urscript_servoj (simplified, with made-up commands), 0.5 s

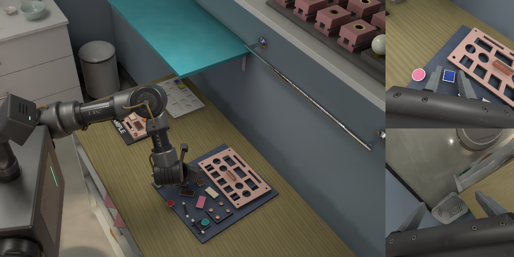R joints -17 134 21 114 -68 37 136, 417 -451 257, 0 0 -100, 0 100 0, 110. L joints 108 -2 -143 102 -76 -15 63, 583 262 34, 45 58 -68, 78 -62 0, 36. Torso joints 620. Base. Camera 421 -803 1289, 10 71 -69, 99 -14 0
right: servoj([-0.3023, 2.3452, 0.3729, 1.9856, -1.1929, 0.6428, 2.3820])
right: rq_move(0)
left: servoj([1.8843, -0.0282, -2.5008, 1.7848, -1.3297, -0.2635, 1.1059])
left: rq_move(172)
set_torso([0.620])
set_base([0.000, 0.000, 0.0000])

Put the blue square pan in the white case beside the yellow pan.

left: servoj([1.8705, -0.0292, -2.5058, 1.7797, -1.3247, -0.2795, 1.1034])
left: rq_move(186)
set_base([0.000, 0.000, -0.0002])
